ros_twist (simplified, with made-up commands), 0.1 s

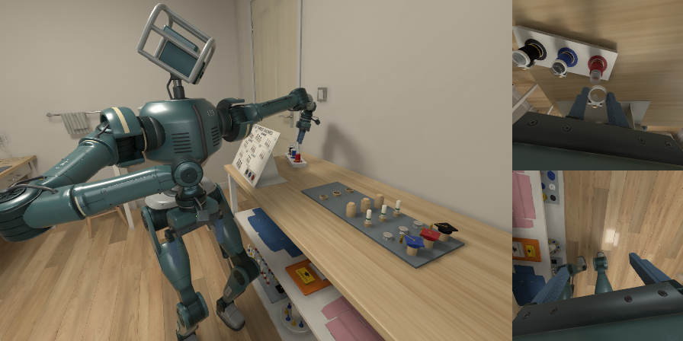R 378 -173 108, 0 0 -100, 0 -100 0, 110. L -4 736 157, -17 -22 -96, 78 -62 0, 32. Base. Camera 833 -378 484, -70 63 -34, 68 73 -5

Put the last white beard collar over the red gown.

right_twist: {linear: {x: 0.000, y: 0.000, z: 0.000}, angular: {x: 0.00, y: 0.00, z: 0.00}}
right_gripper: {position: 0.110}
left_twist: {linear: {x: -0.006, y: 0.005, z: -0.077}, angular: {x: -0.06, y: 0.03, z: 0.00}}
left_gripper: {position: 0.025}
cmd_vel: {linear: {x: 0.000, y: 0.000}, angular: {z: 0.00}}
